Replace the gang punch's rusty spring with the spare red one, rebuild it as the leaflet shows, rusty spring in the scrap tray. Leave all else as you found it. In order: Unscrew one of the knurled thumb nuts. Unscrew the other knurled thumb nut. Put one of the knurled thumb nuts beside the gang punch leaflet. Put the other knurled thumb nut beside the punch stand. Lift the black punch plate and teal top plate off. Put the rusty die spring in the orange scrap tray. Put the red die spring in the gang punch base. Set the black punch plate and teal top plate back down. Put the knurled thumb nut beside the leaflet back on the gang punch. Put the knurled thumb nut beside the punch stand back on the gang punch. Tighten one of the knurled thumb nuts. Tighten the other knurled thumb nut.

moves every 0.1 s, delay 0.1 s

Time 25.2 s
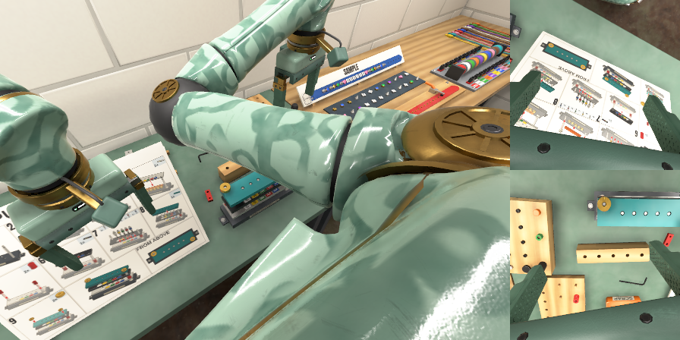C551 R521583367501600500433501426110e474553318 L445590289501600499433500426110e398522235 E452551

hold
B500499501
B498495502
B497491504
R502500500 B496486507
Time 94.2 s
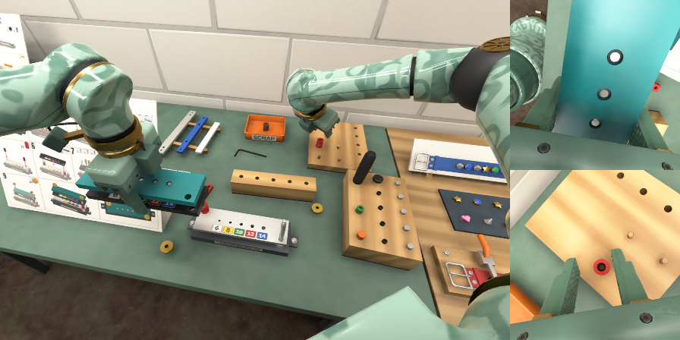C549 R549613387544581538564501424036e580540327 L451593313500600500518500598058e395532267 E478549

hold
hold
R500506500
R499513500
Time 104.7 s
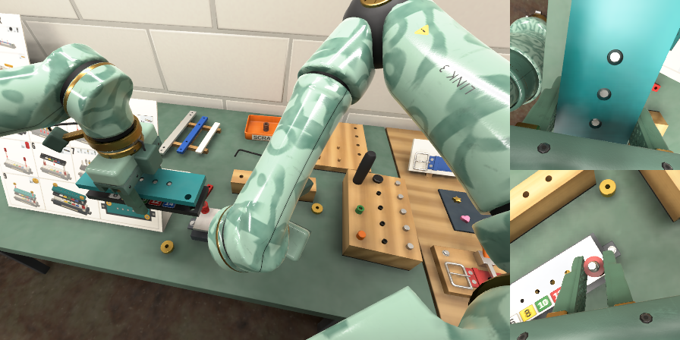C549 R513609308529581551586500450019e536525327 L451593314500600500518500598058e395532268 E478549

R501501500
R501502500
R501502500
hold
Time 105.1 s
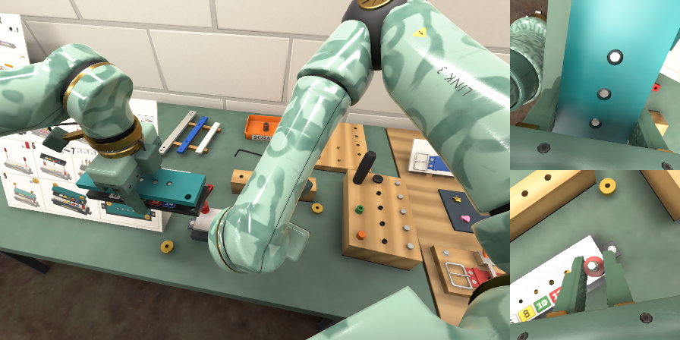C549 R513610308529581551586500450019e536526327 L451593314500600500518500598058e395532268 E478549

R501501500
R501502500
hold
R501501500
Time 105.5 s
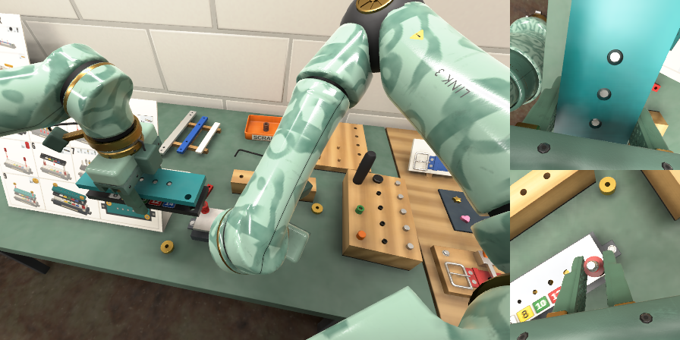C549 R513611308529581551586500450019e536527327 L451593314500600500518500598058e395532268 E478549

R501501500
R501501500
R501501500
R501502500
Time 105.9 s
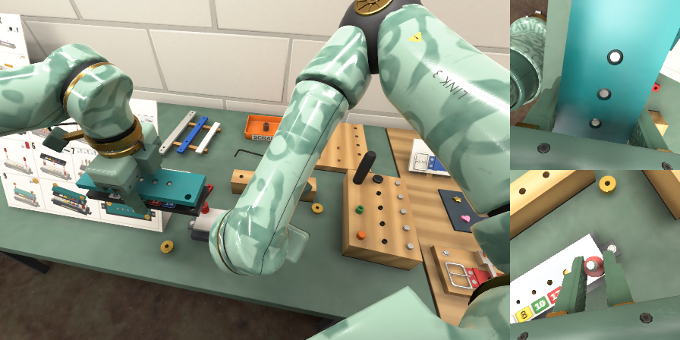C549 R513611308529581551586500450019e536527327 L451593314500600500518500598058e395532268 E478549

hold
R501501500
R501502500
hold
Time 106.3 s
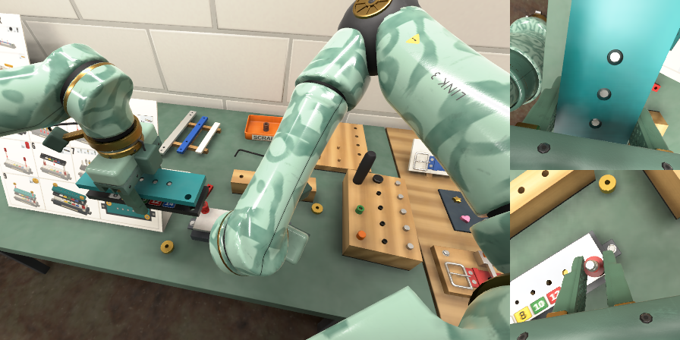C549 R513612308529581551586500450019e536528327 L451593314500600500518500598058e395532268 E478549

R501501500
R501501500
R501502500
R501502500
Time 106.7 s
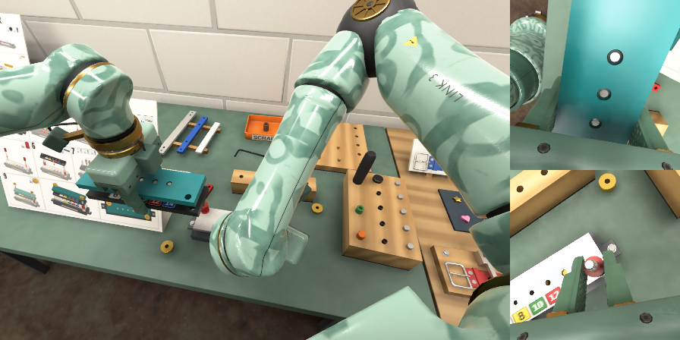C549 R513613308529581551586500450019e536528327 L451593314500600500518500598058e395532268 E478549

hold
R501501500
R501501500
R501502500
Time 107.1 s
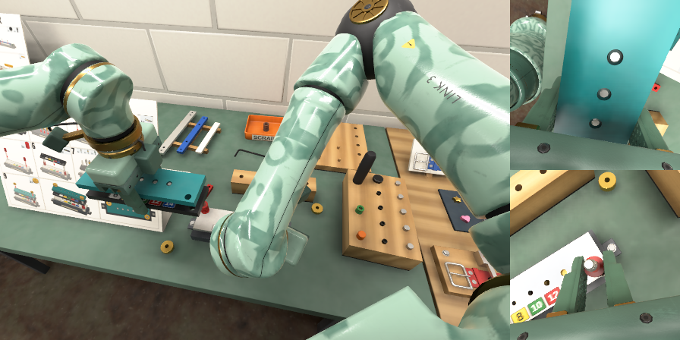C549 R513613308529581551586500450019e535529327 L451593314500600500518500598058e395532268 E478549

hold
R501501500
R501501500
R501502500
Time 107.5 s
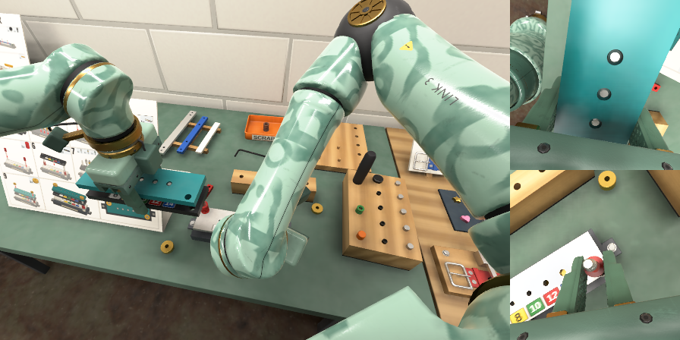C549 R513614308529581551586500450019e535530327 L451593314500600500518500598058e395532268 E478549

hold
R501501500
R501501500
R501502500
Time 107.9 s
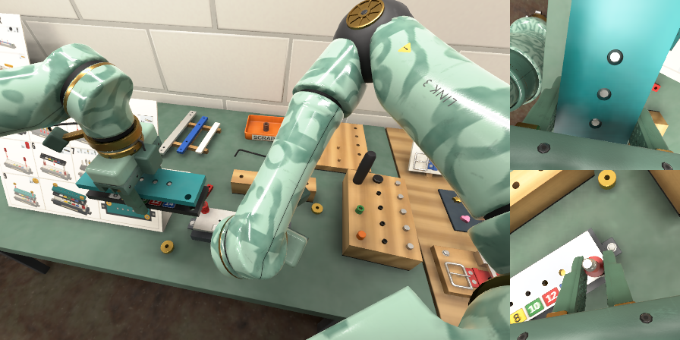C549 R513615308529581551586500450019e535530328 L451593314500600500518500598058e395532268 E478549

hold
R501501500
R501502500
hold
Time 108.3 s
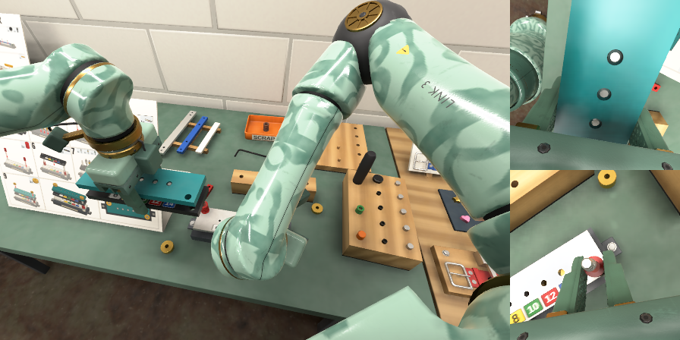C549 R513615308529581551586500450019e535531328 L451593314500600500518500598058e395532268 E478549

R501501500
R501501500
R501502500
hold
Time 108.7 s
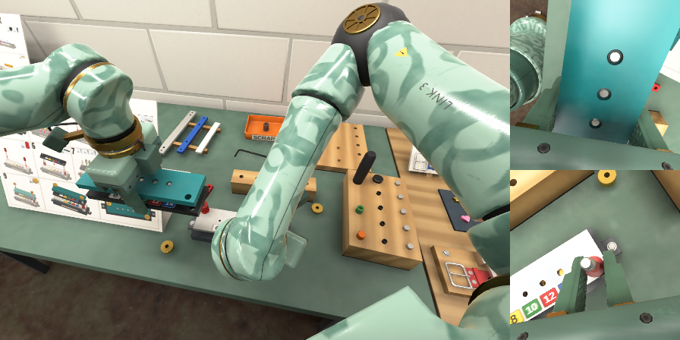C549 R513616308529581551586500450019e535532328 L451593314500600500518500598058e395532268 E478549

R501501500
R501501500
R501502500
hold
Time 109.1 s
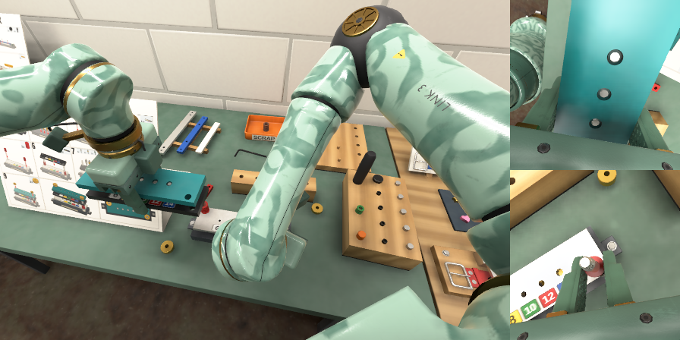C549 R513617308529581551586500450019e535532328 L451593314500600500518500598058e395532268 E478549

R501501500
R501502500
hold
R501501500
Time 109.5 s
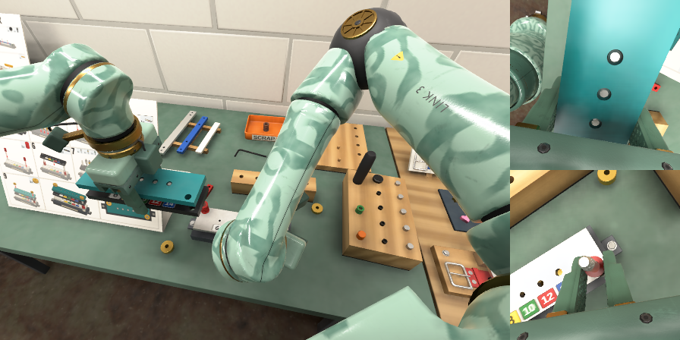C549 R513618308529581551586500450019e535533328 L451593314500600500518500598058e395532268 E478549

R501502500
hold
R501501500
R501501500
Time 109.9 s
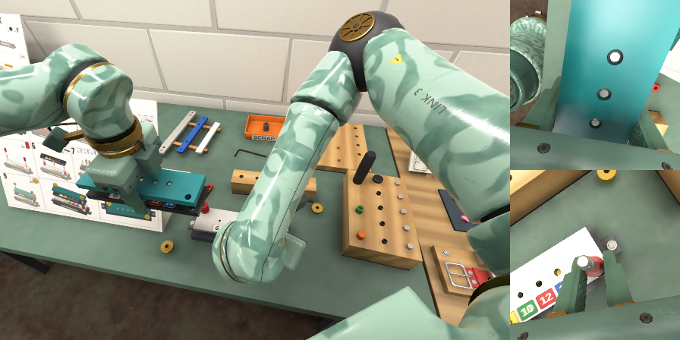C549 R513619308529581551586500450019e535533328 L451593314500600500518500598058e395532268 E478549

R501502500
hold
hold
R501501500
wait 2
R501502500
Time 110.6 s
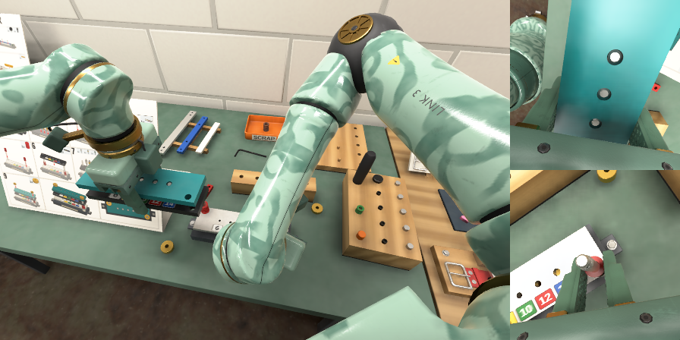C549 R513619308529581551586500450019e534534328 L451593314500600500518500598058e395532268 E478549

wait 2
R502501500
hold
R502502499
R501502499
hold
R500502500
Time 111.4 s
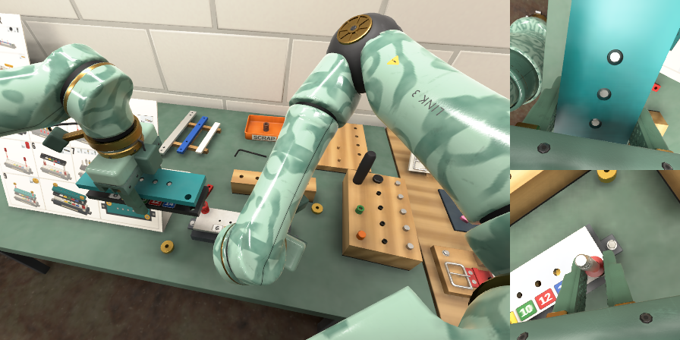C549 R513619308529581552587501450019e534534328 L451593314500600500518500598058e395532268 E478549

R500501500
hold
R500502501
R500502502
R501501502
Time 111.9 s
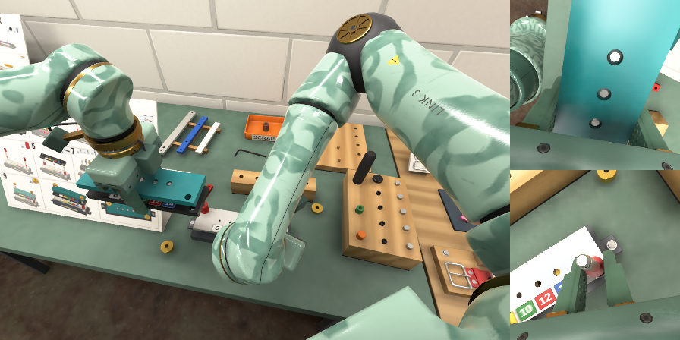C549 R513619309530581551587500450019e534534328 L451593314500600500518500598058e395532268 E478549

R502501502
hold
R502502502
R503502501
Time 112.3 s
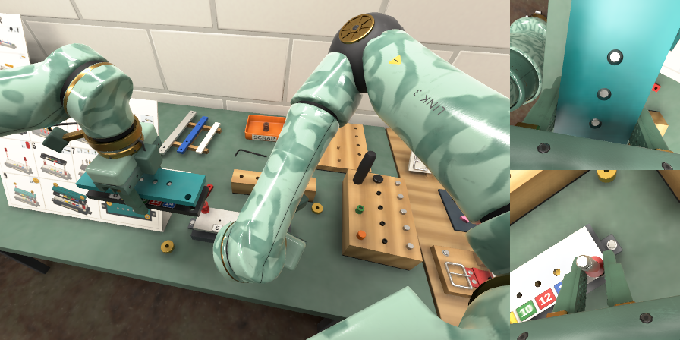C549 R514619309529581551586500450019e535534328 L451593314500600500518500598058e395532268 E478549

R504502501
R504502500
hold
R503502499
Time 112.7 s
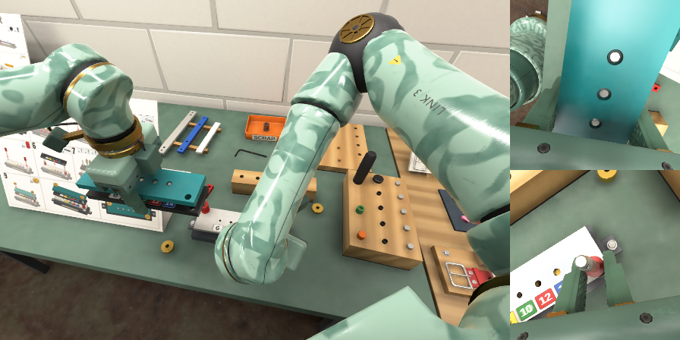C549 R514619308529581551587501450019e535534328 L451593314500600500518500598058e395532268 E478549

R503502498
hold
R503502498
R501502497
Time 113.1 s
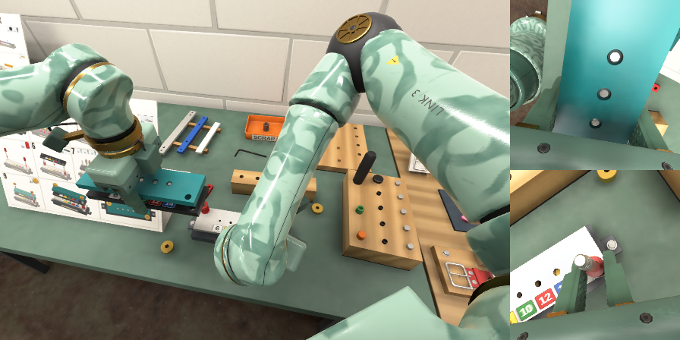C549 R514619308529581552587501450019e534534327 L451593314500600500518500598058e395532268 E478549

hold
R500502499
R499502499
hold
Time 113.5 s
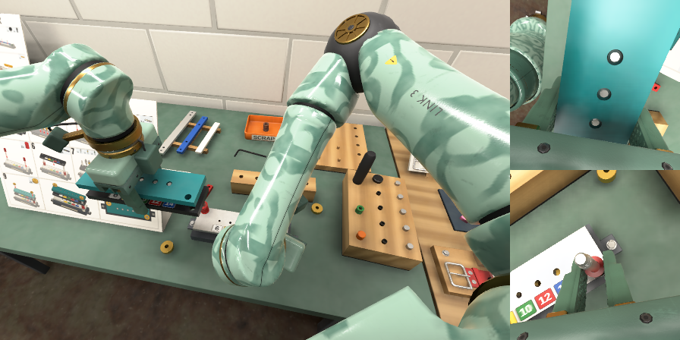C549 R513619308530580552587500450019e533534327 L451593314500600500518500598058e395532268 E478549

R498502500
R498501501
hold
R498501502
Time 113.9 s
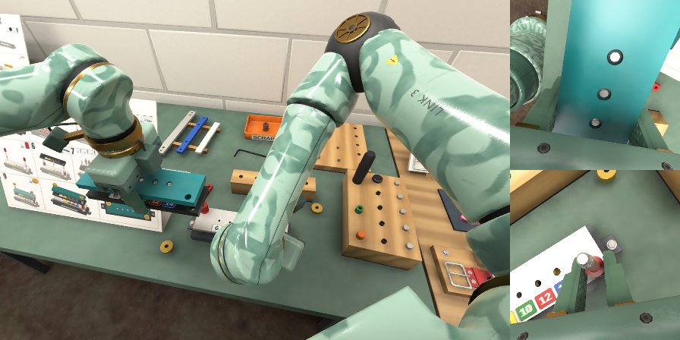C549 R513619308530581551586500450019e533534327 L451593314500600500518500598058e395532268 E478549

R498501503
R499502504
hold
R499501505
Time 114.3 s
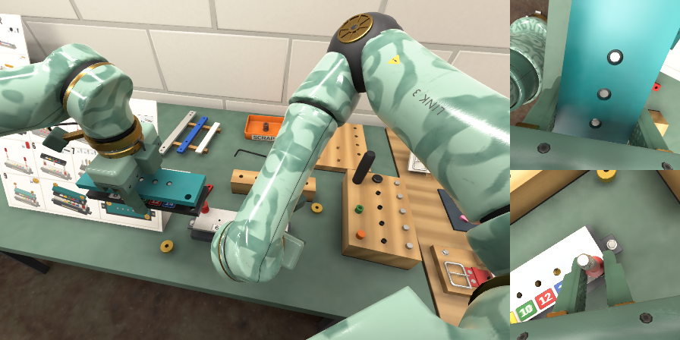C549 R513619309530581551586500450019e534534328 L451593314500600500518500598058e395532268 E478549

R500501503501501500500
R500502502
R501502500500501500500
R501502499
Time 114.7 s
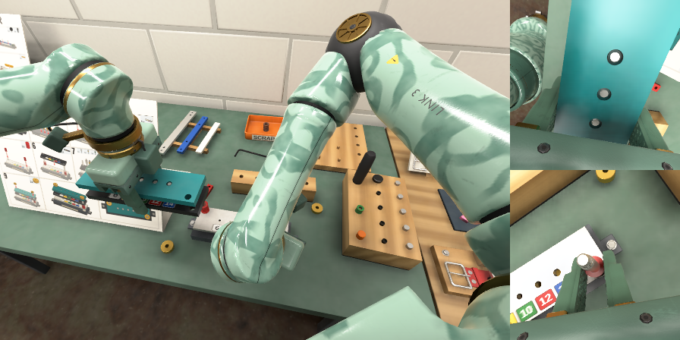C549 R513619309531581551586500449019e533533328 L451593314500600500518500598058e395532268 E478549

R501502498500501500500
R502502497500501500500
hold
hold
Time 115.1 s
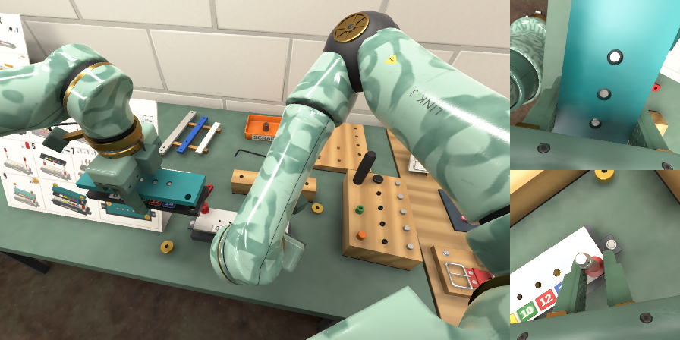C549 R513619308531580551585501448019e533533327 L451593314500600500518500598058e395532268 E478549

R502501498
hold
R503502498
R504502497
hold
R505502496
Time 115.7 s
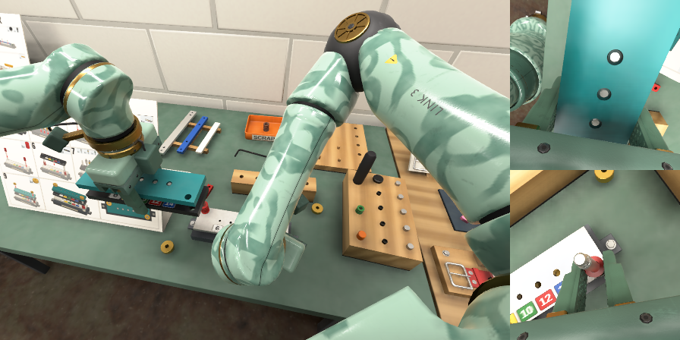C549 R514619308530580551585501448019e533533327 L451593314500600500518500598058e395532268 E478549

R506502496
R506502494
hold
R504502496
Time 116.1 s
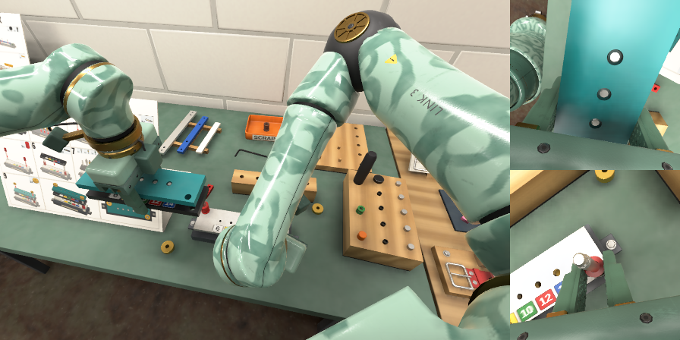C549 R514619308530580552586502448019e533533327 L451593313500600500518500598058e395532267 E478549

R502502497499501500500
R501501498499500500500
R500499499499499500500
R499498500500499500500
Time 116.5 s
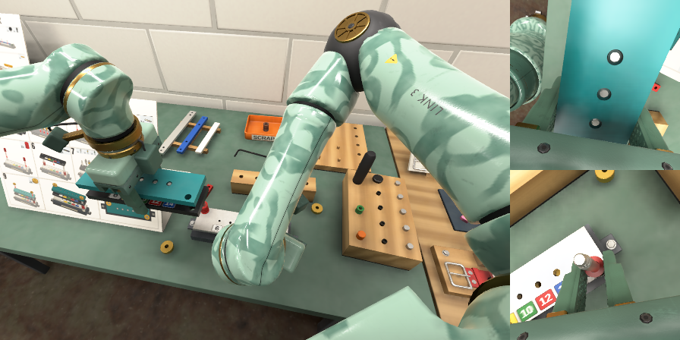C549 R513619308530581551586501448019e533533327 L451593313500600500518500598058e395532267 E478549

R499500501500499500500
R499501500
R499502500
hold
R500502500
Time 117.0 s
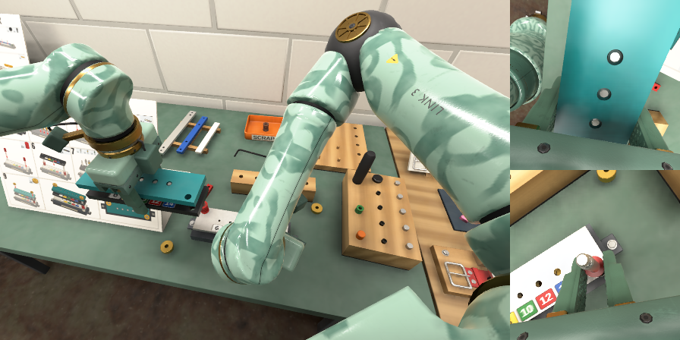C549 R513619308529581551586501449019e533533327 L451593314500600500518500598058e395532268 E478549

hold
R499501499
hold
R499502498
R498502497
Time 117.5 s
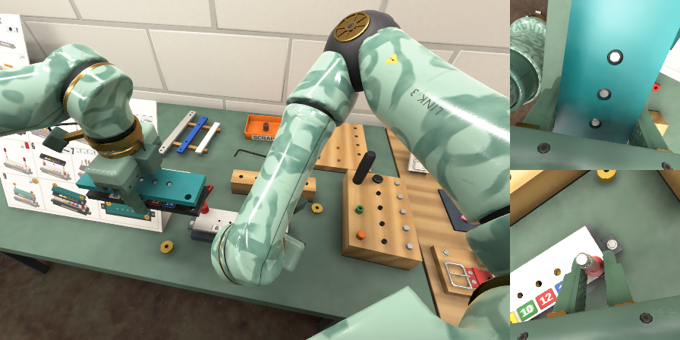C549 R513619308530580552586501449019e533533327 L451593314500600500518500598058e395532268 E478549

R498501497
R497501496
R496501495
hold
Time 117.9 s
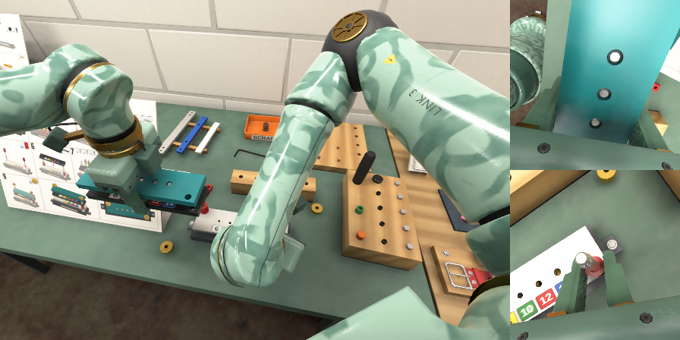C549 R513619308530580552586501449019e532533327 L451593313500600500518500598058e394532267 E478549

R498501497500500500500
R499501498
R499500498
R499500498
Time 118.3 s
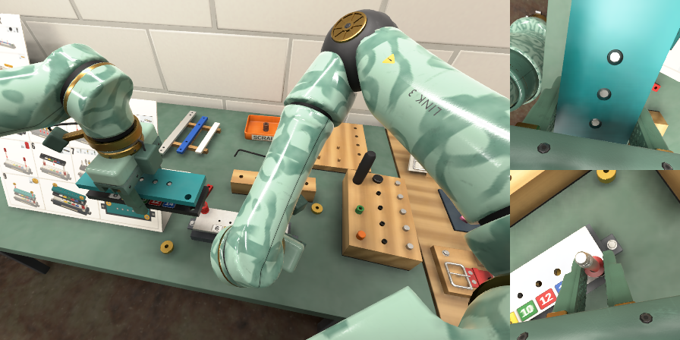C549 R513619308530580552586501449019e532533327 L451593314500600500518500598058e395532268 E478549

R500499499500501500500
R501498499
R502497499
R502499500
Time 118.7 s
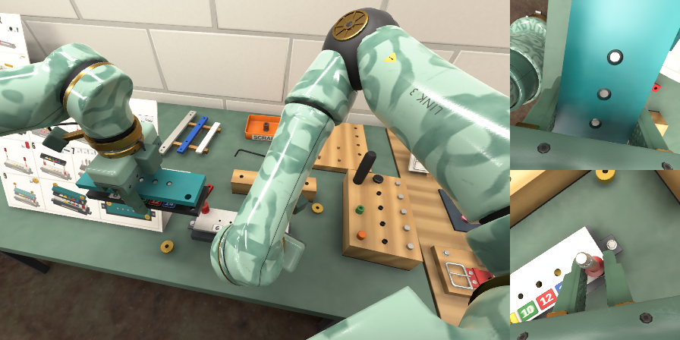C549 R513619308530580552586501448019e532532327 L451593314500600500518500598058e395532268 E478549

R501501500
R501502499
R501502499
R501502500
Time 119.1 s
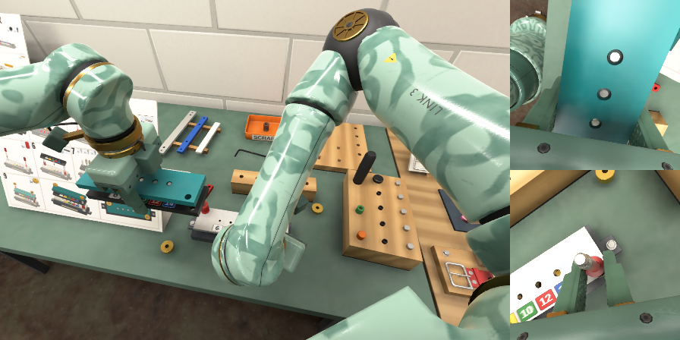C549 R514619308530580552586501448019e532533327 L451593314500600500518500598058e395532268 E478549

hold
R501502500
R498502503
R497502505
R498502505
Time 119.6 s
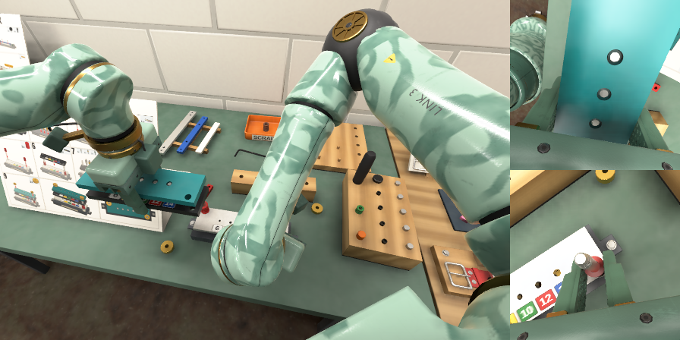C549 R513619309531580552586501448019e532533327 L451593314500600500518500598058e395532268 E478549

R498501506
R499502505
R500500501500500500500
hold
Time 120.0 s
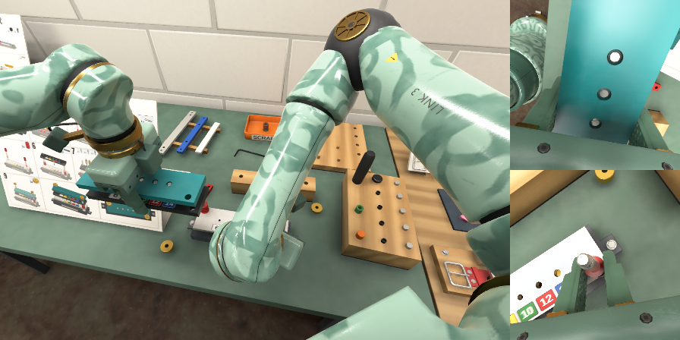C549 R513619309531580551585500448019e532533328 L451593314500600500518500598058e395532268 E478549

hold
R499500501
hold
hold
R499497501500498501500
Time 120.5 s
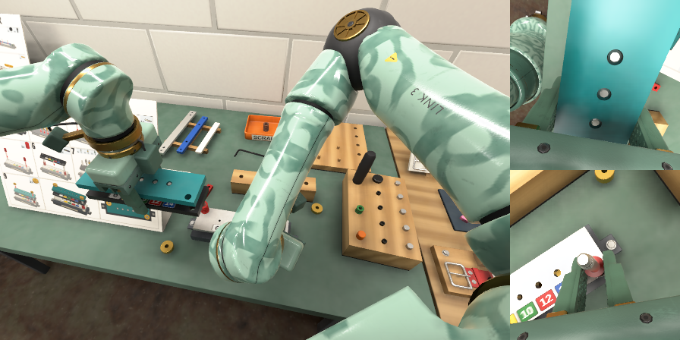C549 R513619308531580551585500448019e532532327 L451593314500600500518500598058e395532268 E478549

R499496501
R499498501501498500500
R499502501501499500500
hold
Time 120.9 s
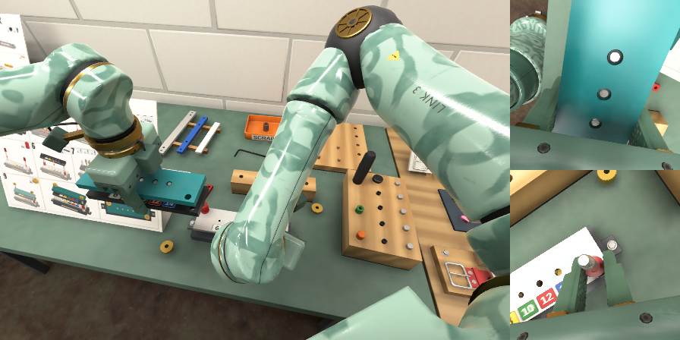C549 R513618308530580551587500450019e533532327 L451593314500600500518500598058e395532268 E478549

hold
hold
R500499499500500500500
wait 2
R500500500
